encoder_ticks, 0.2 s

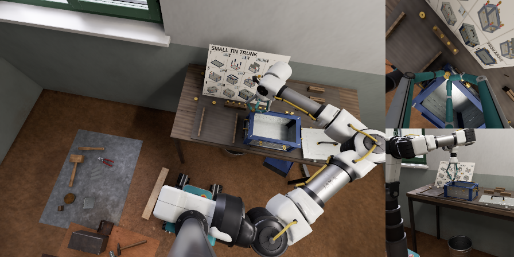R joints 105 41 -108 106 97 -78 131, 583 -170 147, 1 1 -100, 38 -93 0, 13, tips 0 -21 197, 0 4 193, -12 6 197. Torso joints 401. Base. Camera 45 8 1050, 34 11 -93, 29 -96 -1
3240,2517,820,3258,3151,1157,3534,13,0,-21,197,0,4,193,-12,6,197,401,0,0,2048

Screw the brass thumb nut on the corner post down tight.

3254,2492,838,3247,3170,1133,3480,15,0,-22,198,5,5,195,-15,7,198,401,0,0,2048
